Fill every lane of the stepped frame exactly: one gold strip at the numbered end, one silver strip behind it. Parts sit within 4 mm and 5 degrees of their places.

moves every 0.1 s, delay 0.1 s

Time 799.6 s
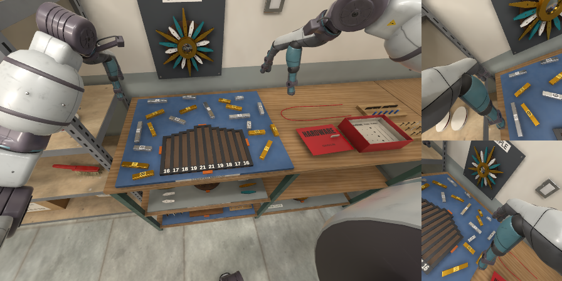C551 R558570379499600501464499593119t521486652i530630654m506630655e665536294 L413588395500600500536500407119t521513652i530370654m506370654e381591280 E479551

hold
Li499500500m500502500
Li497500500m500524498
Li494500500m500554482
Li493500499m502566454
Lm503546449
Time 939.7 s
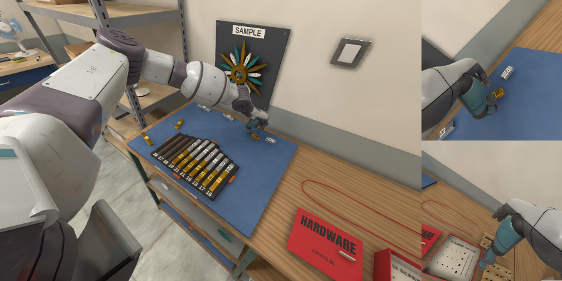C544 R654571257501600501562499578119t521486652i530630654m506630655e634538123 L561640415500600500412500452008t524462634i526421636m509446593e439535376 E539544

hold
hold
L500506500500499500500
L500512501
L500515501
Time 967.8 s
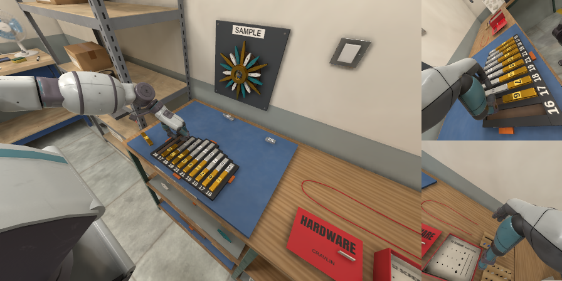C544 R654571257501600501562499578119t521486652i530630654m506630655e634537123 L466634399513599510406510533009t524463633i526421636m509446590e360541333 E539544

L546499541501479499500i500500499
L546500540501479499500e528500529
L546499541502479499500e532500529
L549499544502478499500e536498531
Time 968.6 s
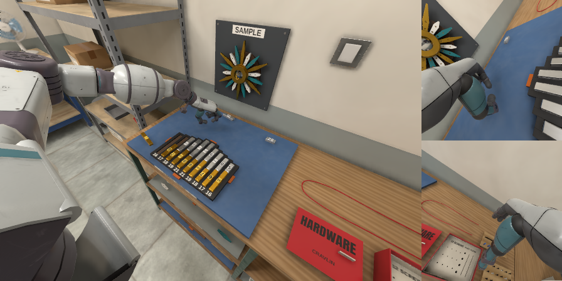C544 R654572257501600501563499578119t521486652i530630654m506630655e634537122 L503634432507599515403510476009t524463633i526422635m509445592e386542356 E539544

L545500541502479500500e551494527
L546501541502479500500e553497525
L543506539502479500500e553502522
L538514534502479500500e550510518
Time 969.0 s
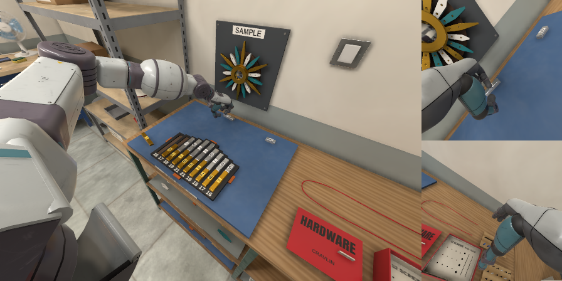C544 R654572257501600501562499578119t521486652i530630654m506630655e634537123 L521634448502598517414511450009t524463633i526421635m508445593e406540368 E539544

L528515526502483500500e539512512
L517514516502487500500e527512507
L506510508502493500500
L501504503502497500500
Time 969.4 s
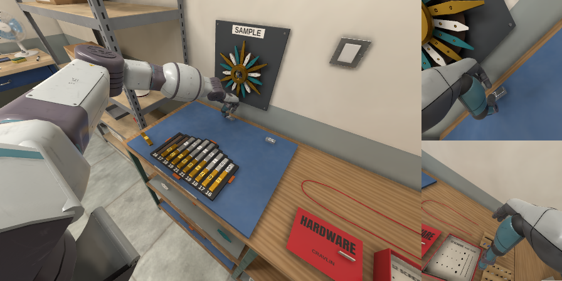C544 R654572257500600501562499578119t521486652i530630654m506630655e634537122 L531640457498598518427511433009t524463633i526421635m508445593e422544373 E539544

hold
hold
hold
hold
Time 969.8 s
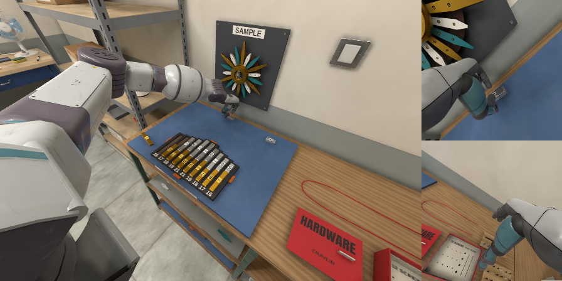C544 R654572257500600501562499578119t521486652i530630654m506630655e634537123 L531641458498598519428512432009t524463633i526421635m508445593e424545373 E539544

L499506500
L499512500500499500500
L499515500
L500512501t500498500i500501500
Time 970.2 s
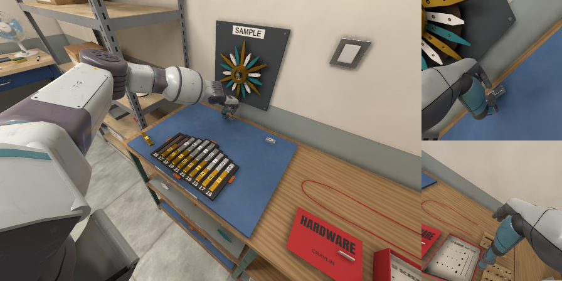C544 R654572257500600501562499578119t521486652i530630654m506630655e634537123 L531644458498598519428512431009t524463633i526421635m508445593e424546373 E539544

L500508500t500495500i501504500
L500504500
Lt500496500i501504500
Lt500501499i500501499
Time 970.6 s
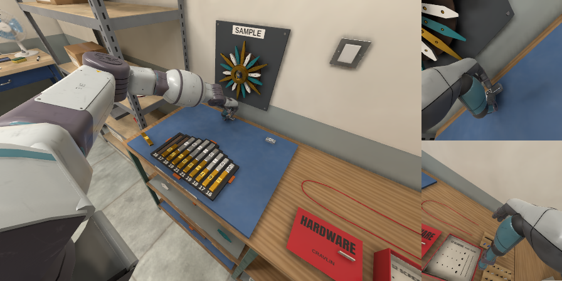C544 R654572257500600501562499578119t521486652i530630654m506630655e634537123 L531646458498598519428512431004t524459634i527424635m508445593e425548373 E539544

Lt500499498i500503498m501500497
Lt500498498m501501496
Lt500497499i500503499m500500496
L500496499t500496499m500500496
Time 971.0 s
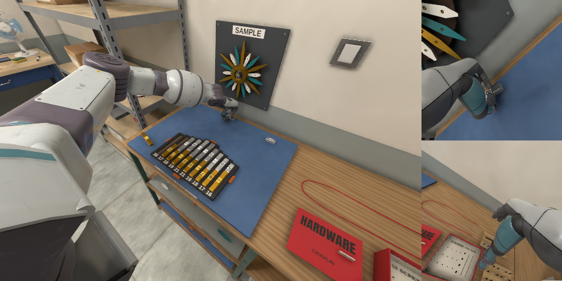C544 R654572257500600501562499578119t521486652i530630654m506630655e634537123 L531647458498598519428512431004t524460633i527424634m509446590e425548373 E539544

L499487499500502500500i501504499m500500496
L494479495500506500500t501495498m500500496
L485475489500512500500t501494498i501505498m500500496e477479495
L475478480500517500500m500500496
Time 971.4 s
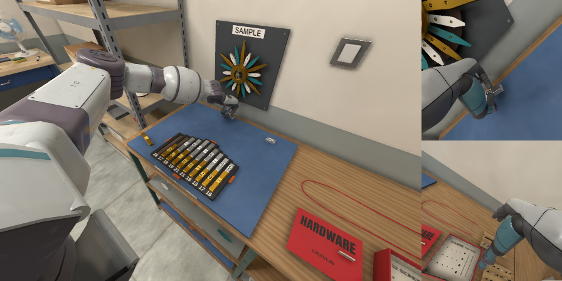C544 R654572257500600501562499578119t521486652i530630654m506630655e634537122 L529641456499598520425512435004t524460633i527424635m509446585e422546373 E539544

L468481474500521500500m500500496
L463488470499521500500
L462495470499521500500m500499498
L463499470499521500500
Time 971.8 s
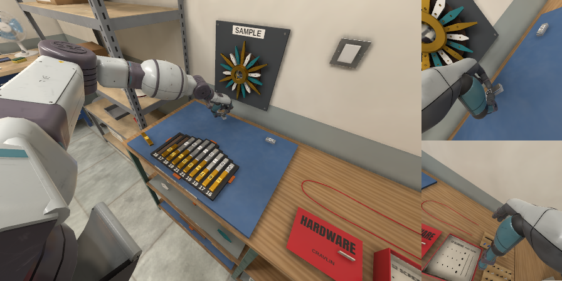C544 R654572257500600501562499578119t521486652i530630654m506630655e634538123 L517634446504598520410512458004t524460633i527424635m509446580e407540368 E539544

L463501469499521500500
L462500469498522499500
L461500468498522500500
L462500468499522500500
